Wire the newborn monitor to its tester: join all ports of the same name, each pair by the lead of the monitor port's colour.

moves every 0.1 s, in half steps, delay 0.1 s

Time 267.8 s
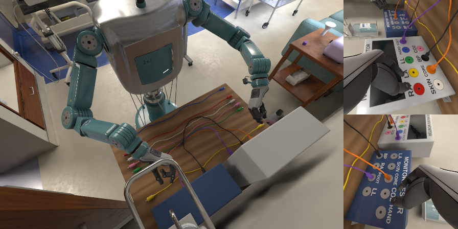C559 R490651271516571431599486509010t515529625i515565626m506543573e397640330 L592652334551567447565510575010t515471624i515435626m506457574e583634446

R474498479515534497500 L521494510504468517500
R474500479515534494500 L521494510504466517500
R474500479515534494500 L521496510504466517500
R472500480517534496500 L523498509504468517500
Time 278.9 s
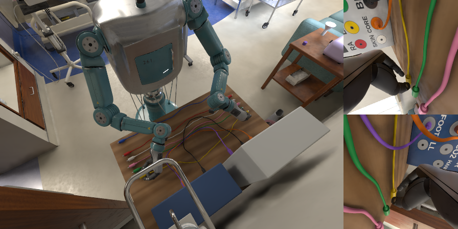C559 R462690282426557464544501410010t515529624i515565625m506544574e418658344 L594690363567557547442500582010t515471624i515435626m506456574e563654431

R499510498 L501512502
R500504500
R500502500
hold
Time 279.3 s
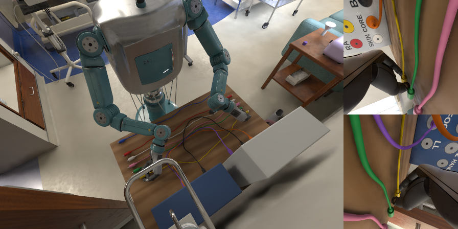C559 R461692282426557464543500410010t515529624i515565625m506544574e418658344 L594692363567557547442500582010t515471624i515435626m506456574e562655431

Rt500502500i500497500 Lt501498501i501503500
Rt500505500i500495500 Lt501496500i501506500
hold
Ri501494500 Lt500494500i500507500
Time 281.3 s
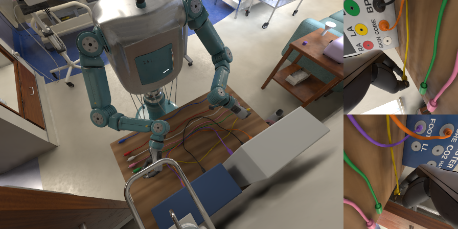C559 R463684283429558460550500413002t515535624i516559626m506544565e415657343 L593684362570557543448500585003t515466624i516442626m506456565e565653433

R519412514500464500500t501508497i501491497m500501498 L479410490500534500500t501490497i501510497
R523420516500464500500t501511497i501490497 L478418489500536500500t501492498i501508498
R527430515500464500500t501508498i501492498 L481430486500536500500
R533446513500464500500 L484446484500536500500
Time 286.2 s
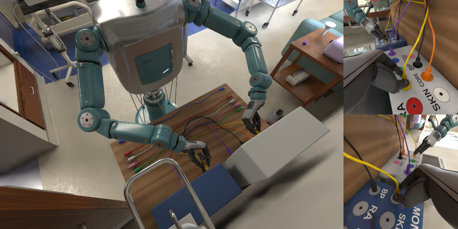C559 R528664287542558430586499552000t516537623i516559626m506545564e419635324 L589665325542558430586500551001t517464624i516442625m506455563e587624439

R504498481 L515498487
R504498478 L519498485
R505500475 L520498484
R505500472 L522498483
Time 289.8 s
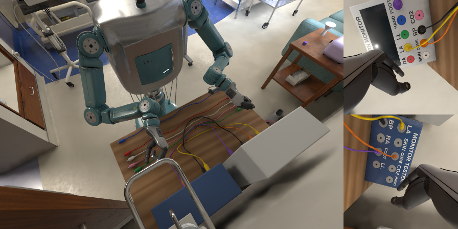C559 R474655288458545421581480446011t516529625i515565626m507543574e407659346 L586655355590545499491520597011t515471624i515435626m507457574e566655443

R453534498509538499500 L495534525503464508500
R465548505516534501500 L494548523509468513500
R476564511524528503500 L492566520514472520500
R485572513527520504500 L492574517515478521500
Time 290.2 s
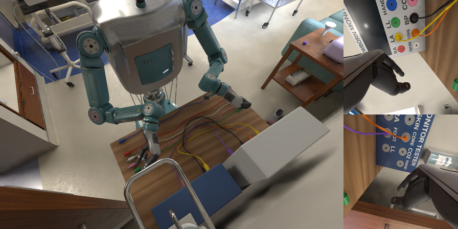C559 R463663288437550440560483422011t516529625i515565626m507543574e410661349 L584663362583550527461517590011t515471624i515435626m507457574e559659437

R489572512524514503500 L491574516515484519500
R493564512518510502500 L493562512512490514500
R497550509510506500500 L496548508507496510500
R498530504 L498530504
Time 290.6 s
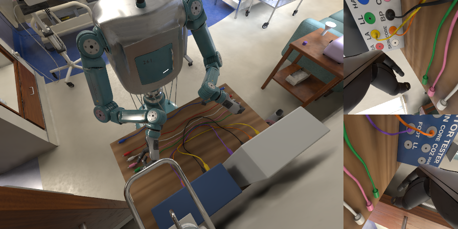C559 R460678291430557457551498414011t516529625i515565626m507543574e414664353 L582678366571556542448502585011t515471624i515434626m507457574e553662435

R498512501 L498512501
hold
R500500500 L500500500
hold
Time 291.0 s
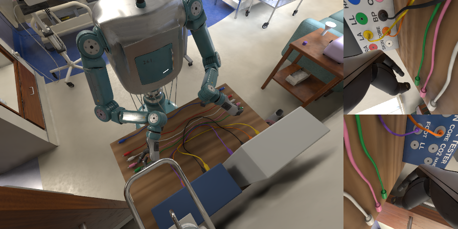C559 R459682292429557459550499413011t516529625i515565626m507543574e414665354 L582682366570557543448500585011t515471624i515435626m507457574e552663436

R495508496501498502500 L508508504
R484520491503494501500 L518520512
R479532487503492501500 L525532515
R479540487500492500500e467498501 L525540515
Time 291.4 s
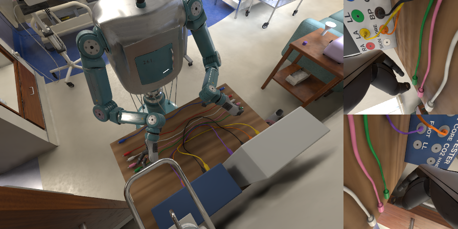C559 R457685291430558458552501415011t516529625i515565626m507543574e412665355 L584685368570557543448500585011t515471624i515434626m507457574e553663437

R484538491 L518538509
R492528496500496500500 L511528505
R497516499 L504516502
hold
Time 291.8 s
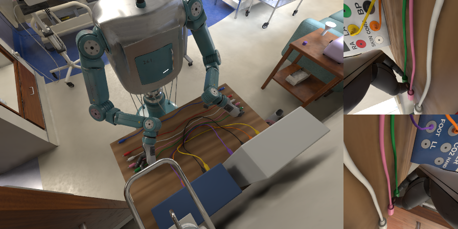C559 R455691289431557455555501417011t515529625i515565626m507543574e406665355 L588692370570557543448500585011t515471624i515435626m507457574e553663441

hold
Li501501499
hold
Rt501506500i501494500 Lt501496501i501506500
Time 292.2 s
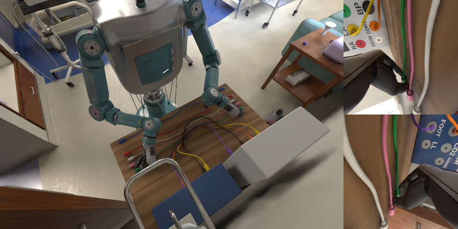C559 R455692289432557455555501417010t515529625i515565626m507543574e406665355 L588692370570557543448500585011t514471624i515434626m507457574e553663441

Lt501496500i500504500
Rt501506500i501493500 Lt500495500i500505500
R500502500t500506499i501491499 Lt501494500i501507500
Rt500502499i501491499
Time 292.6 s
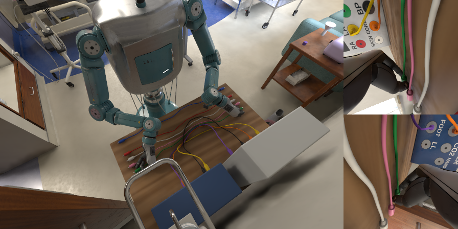C559 R455691289432557455555500417004t515533625i515561627m507543574e406665355 L588692370570557543448500585006t514468625i515437626m507457574e553663441

Rt501507498i502491497 Lt501495500i501508500
Rt502513496i503485495m500500497 Lt501496499i501507498
Rt502519493i503481492 Lt501489496i502513495m500500498
Rm500500497 Lt502483493i503519492m500500497
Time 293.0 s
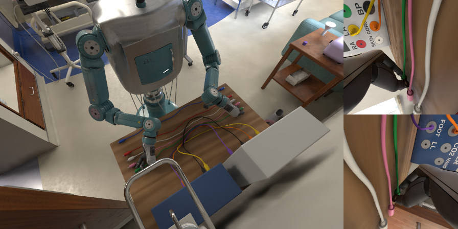C559 R455691289432557455555500417002t515535624i516559626m507544573e406665355 L588692369570557543448500585003t515466625i515439627m507457574e553663441

Rt502518494i504480493m500500497 Lt502482493
Ri504480492m500500497 Li504520493m500500497
Rm500500497 Lm500500497
Rm500500497 Lm500500497
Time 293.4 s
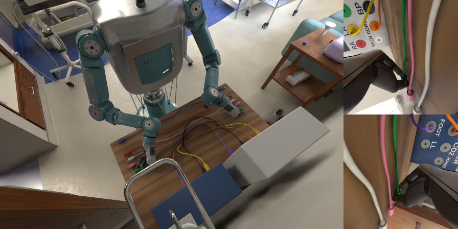C559 R455691289432557455555500417001t515535624i517559627m507544569e406665355 L588691370570557543448501585001t515464624i516440626m507456570e553663441

Li502520492m500500497
R502494503m500500497 L496496498501502502500e508496502
R505476504503496501500 L495478496501506502500m500500497
R510448500502488499500m500500497 L494450492498512501500t502485495i503517494m500500497
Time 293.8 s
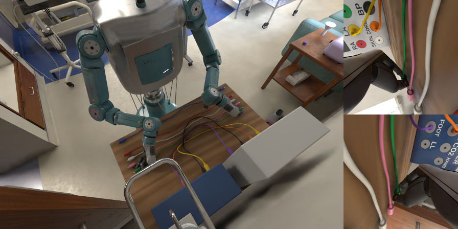C559 R455691289432557455555500417001t515535624i518559626m507544566e406665355 L588691370570557542448500586001t515464624i515441626m507456567e554663441

R517426500500480500500t502513496i500486495m500501498 L492428488498518501500t502490497i502511496
R523414501500472500500t502508498i499490497m500501498 L490416482500526500500t502492498i502510497m500499497
R528408502500466500500 L487414477502532499500
R532414500500464500500t503509498e485474464 L485418474500534500500
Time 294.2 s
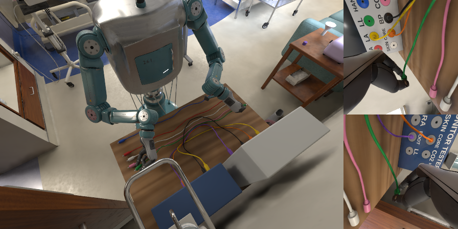C559 R459674289440558444569501427003t515534625i516559626m507545563e404662352 L586675366576558530463500593002t515465624i516440626m507456564e558660442

R530426499500464500500t502511497 L486428473500534500500i501510497
R528442495500462500500t502510497 L487440470500536500500
R529454492500462500500t501510497 L487452470500536500500
R526462489499462498500t501511497 L486462469500536500500e529476504
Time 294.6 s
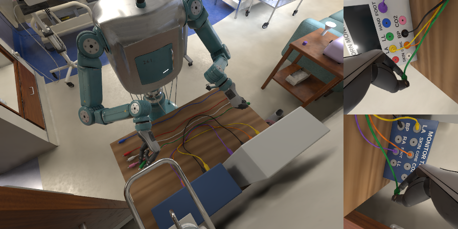C559 R467660288458558430586501449003t516534625i516559626m507545563e401657345 L583661359581558509488500599003t515465625i516441626m507455563e564656442

R525472487500462500500t501510497 L486472469500536500500
R524478486500462500500 L487480467500536500500
R524484486500462500500 L490484468500534500500
R523490484502462499500t500510497 L489488466500534500500
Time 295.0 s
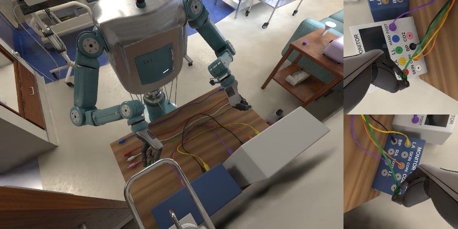C559 R472654286476557422596501471003t516534625i516559626m507545563e395652340 L580656352581557491511500599003t515466625i516441626m507455563e570651443

R524492481501462497500 L486492466498536501500
R524496481499462498500t501511497i502488496 L489496466498536501500
R522500483500462500500t501513496i502487495 L491500465500536500500t501489497i502511497
R524504481500462500500t501509497i502490497 L490502464500536500500t501487496i502513496
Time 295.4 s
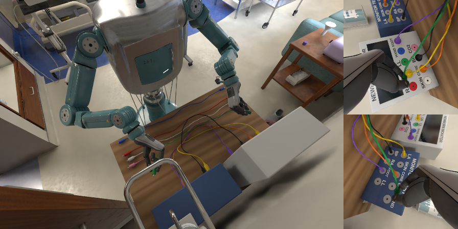C559 R479652282502557418600500502003t516534625i516559626m507545563e389645337 L577653343575557468539501592003t515465625i516441626m507455563e574647444

R522510480500462500500t501511496i502489496 L490502464500536500500t501489497i502511497
R522518480502462499500t501510497 L491504465500536500500t501487496i502513495
R521526478502462499500t501512497i502487496 L491506465500538500500t501486496i502515495
R521544478500464500500t500510497i501489497 L492508464500538500500t501488496i502513495
